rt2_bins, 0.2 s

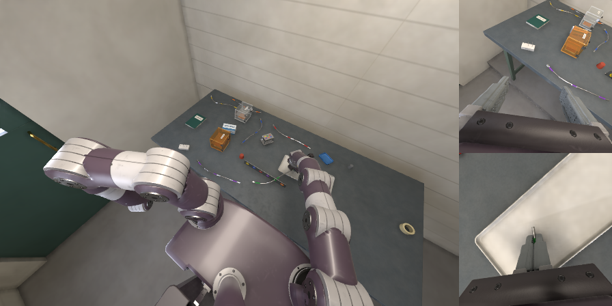R 630 -32 24, 34 -16 -93, -45 -89 -1, 5. L 94 481 216, 66 40 -64, 51 -86 -2, 94. Base. Camera -1 44 907, 45 32 -83, 58 -81 0

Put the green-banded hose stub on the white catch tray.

0 128 128 128 128 128 128 185 128 128 128 128 128 128 0 128 128 128
